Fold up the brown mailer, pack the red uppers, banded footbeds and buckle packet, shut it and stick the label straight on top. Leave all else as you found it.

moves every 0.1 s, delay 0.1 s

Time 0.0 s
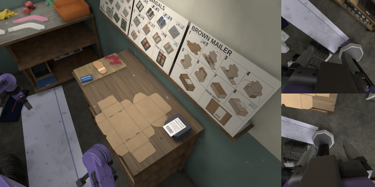C552 R463718308500600500581500441094e487679229 L316748425500600500581500441094e331663348

hold
R500497500 L500497500
R500491500e500491500 L500491500e500491500
R500481500e500482500 L500481500e500482500
R500472500e499473500 L500472500e500474499
R500468499e498470500 L500468499e500471499
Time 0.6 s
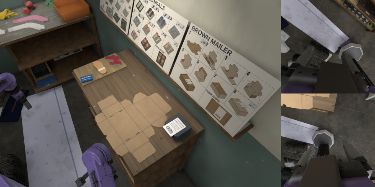C552 R463715308500600500581500441094e487677229 L316745425500600500581500441094e331660348

R500468499e498470500 L500468500e500471499
R500470500e499471500 L500470500e500472499
R500474500e501473500 L500474500e500473500
R500481500e503477500 L500480500e500475502
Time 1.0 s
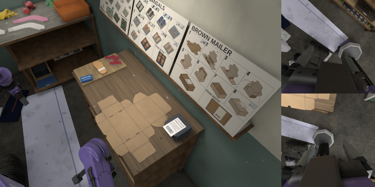C552 R463704308500600500581500441094e486665229 L316734425500600500581500441094e331649347

R500489500
hold
hold
hold
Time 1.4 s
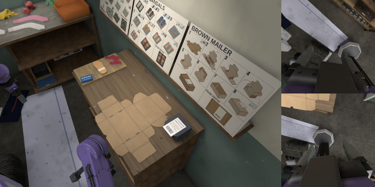C552 R463700308500600500581500441094e487661229 L316730425500600500581500441094e331645348

hold
R509516519501505501500 L523498493500502500500
R519533539502510502500 L547498486499503499500
R528548556503515503500e511515539 L568497480499504499500
R532553562504516504500e511519543 L575498478499505499500
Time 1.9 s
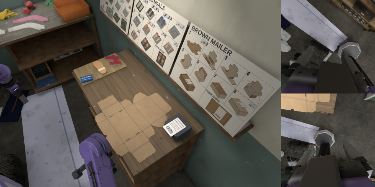C552 R464703312499600501578501438094e488662232 L321730423500600500580500440094e334644346

R532553563505517504500e510522544 L576497477499505499500
R529550559505516503500e506521543 L575497477499505499500
R521536543e504516531 L574497477498505498500
R512520524503506501500 L575498477498505498500
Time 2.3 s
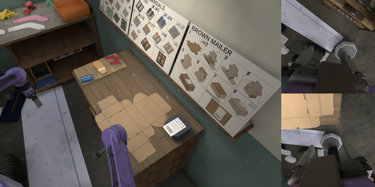C552 R474720332495600504565507425094e491668247 L346729416501600499577499436094e344641339

R505507509 L575498477498505498500
L576497476498505498500
L575496476499505499500e528506487
L576497477499505498500e529508489
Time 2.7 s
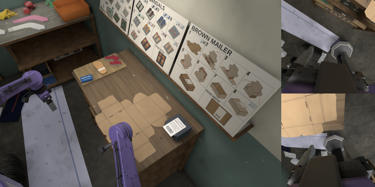C552 R477725338494600507561509422094e491670251 L373728408502600497572496431094e355642333

L576498478499505498500
L577498477498505498500
L581498475498506498500e520512502
L587497473498506498500e516514510
